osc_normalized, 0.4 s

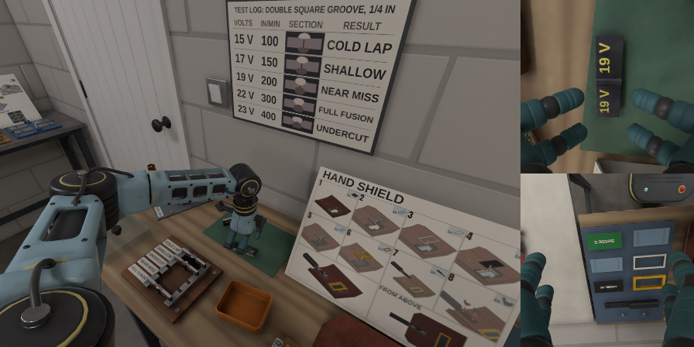R 275 -386 1116, 0 0 -100, 0 100 0, 112, tips 19 -66 131, 19 66 131, -19 66 131, -19 -66 131. L 465 396 854, 0 0 -100, 98 22 0, 36, tips 19 26 110, 19 -26 110, -19 -26 110, -19 26 110. Base. Head 40 33. Camera 120 57 1409, 64 54 -55, 64 -77 0

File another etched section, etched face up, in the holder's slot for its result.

[0.000, 0.000, 0.000, 0.000, 0.000, 0.000, -1.00, 0.000, 0.000, 0.000, 0.000, 0.000, 0.000, 0.000, 0.000, 0.000, 0.000, 0.000, 0.000, 0.005, -0.002, -0.008, 0.000, 0.000, 0.000, 0.37, 0.000, 0.000, 0.000, 0.000, 0.000, 0.000, 0.000, 0.000, 0.000, 0.000, 0.000, 0.000, 0.000, 0.000, 0.000, 0.000, 0.000]
